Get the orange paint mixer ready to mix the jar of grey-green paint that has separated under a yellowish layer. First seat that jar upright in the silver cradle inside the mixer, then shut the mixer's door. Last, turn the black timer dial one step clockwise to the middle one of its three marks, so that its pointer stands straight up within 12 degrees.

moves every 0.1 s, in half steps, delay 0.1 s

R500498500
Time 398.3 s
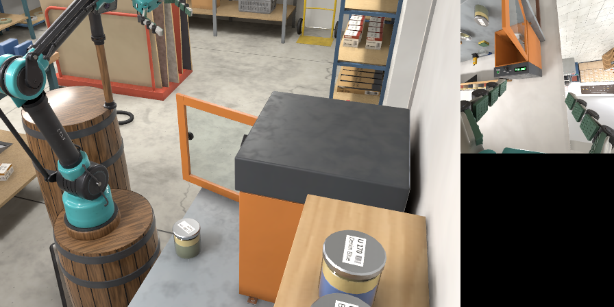C533 R461607600573539444567474570116

R499510488506504500500
R498528469516512500500
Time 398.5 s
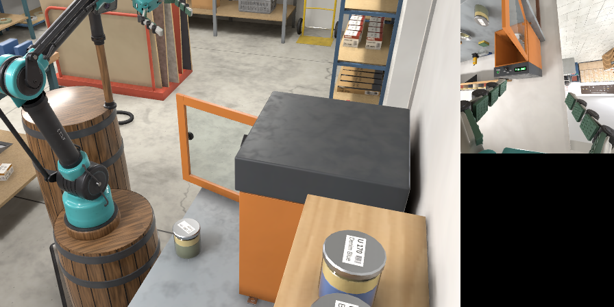C533 R461608599572541444568473569116

R500548444527520499500
R499568422539528498500
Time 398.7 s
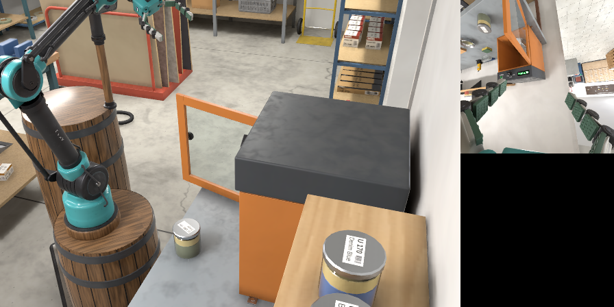C533 R461613594568546443572467561116

R498578412547534496500
R498580410548536494500
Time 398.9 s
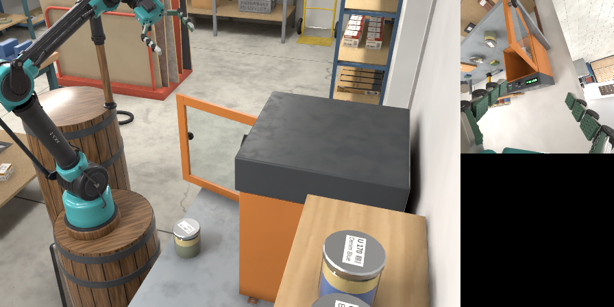C533 R461622584562554444578457545116

R498580412547538492500
R499578414547540488500
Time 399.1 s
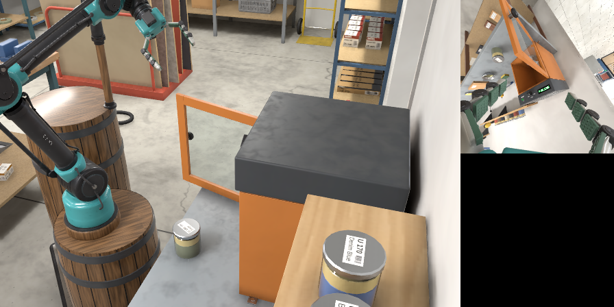C533 R461631574556562446582448525116

R500574418546540486500
R500572418546542484500
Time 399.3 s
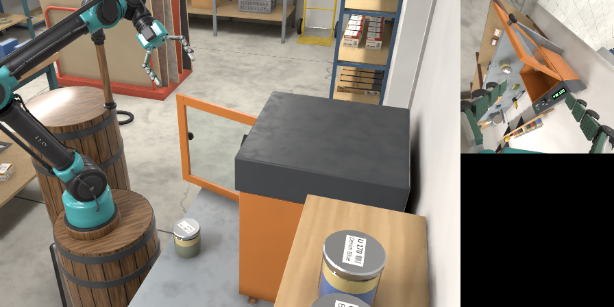C533 R462639565551569449581442503116

R500570419543542483500
R501570421540542479500
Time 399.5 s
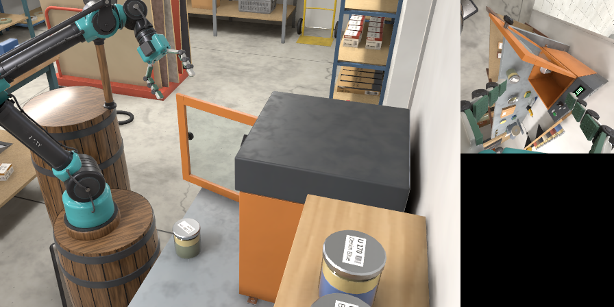C533 R462647556548574453576438480116

R501568423540542477500
R502566425539544476500
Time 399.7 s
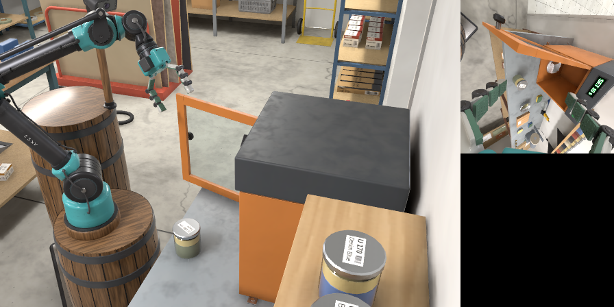C533 R462654548547577457566437460116

R502566425537544474500
R504564427535544475500
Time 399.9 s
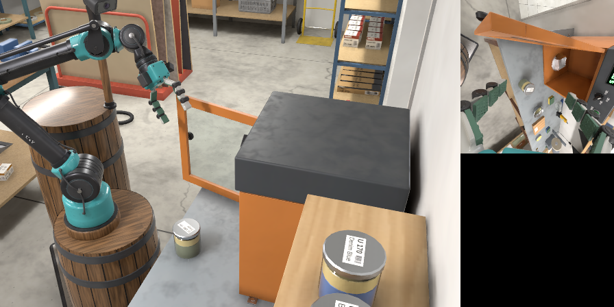C533 R462662540547579460552439441116

R502564427534544473500
R504562427532544471500
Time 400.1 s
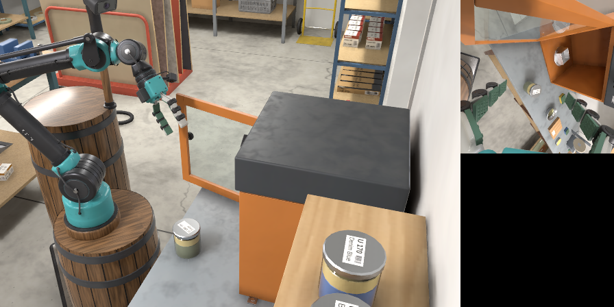C533 R463669532549579463535443426116

R502562427529546470500
R503562429529546470500
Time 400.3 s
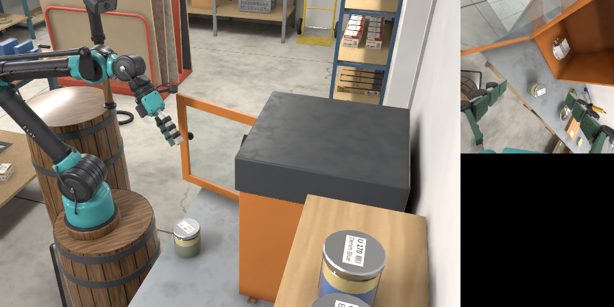C533 R463676524551578464516450415116

R503562429529546468500
R504560429526546466500
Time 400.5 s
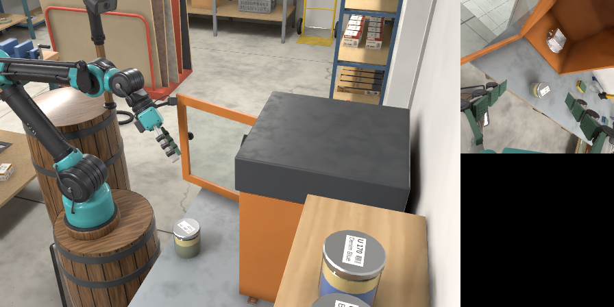C533 R463683516554576464495459409116

R503560429525546467500
R503560429524546465500
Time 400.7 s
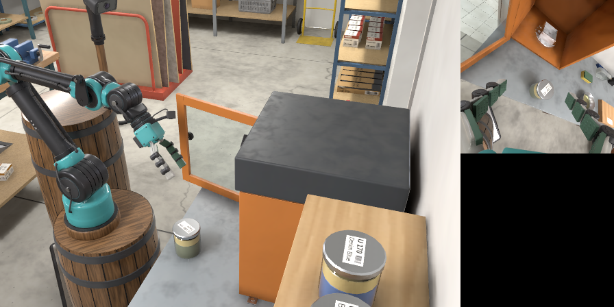C533 R464689508557572461475470408116

R503558431522544465500
R502554434520544466500
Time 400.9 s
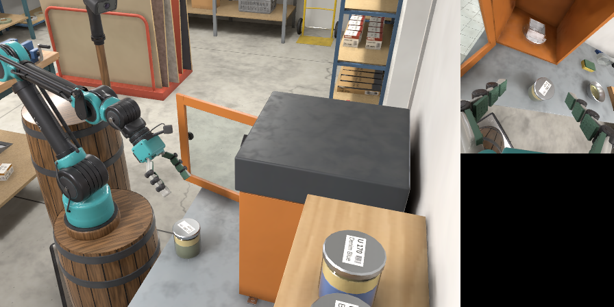C533 R464696501560568458457483411116

R500546444515538471500
R502534460511528479500
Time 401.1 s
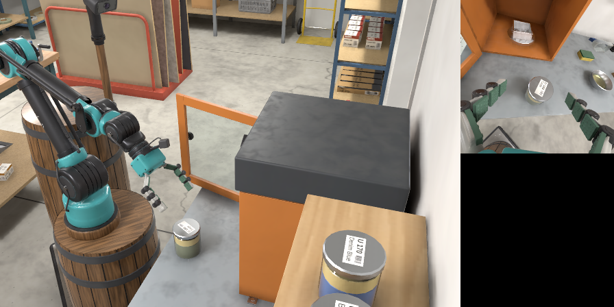C533 R464701495561564453443495418116

R502520477505516488500
R499506490501506496500
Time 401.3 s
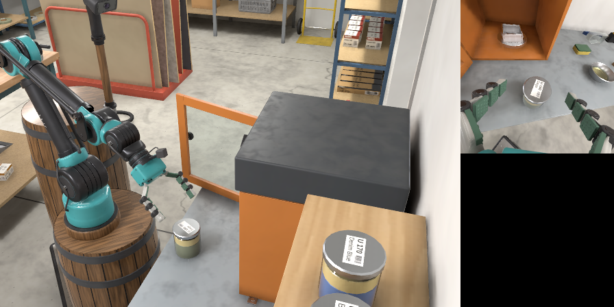C533 R465704492562562451438500422116

hold
hold
